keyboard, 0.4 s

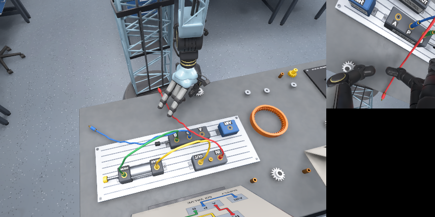R 95 688 458, 5 97 -22, -77 -10 -63, 24, tips 0 -25 158, 30 124 157, 0 23 160, -30 125 157. Base. Camera 781, -1 86 51, 100 2 0

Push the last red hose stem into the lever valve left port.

> a51 f45 w15 i6 q5 j7 x1
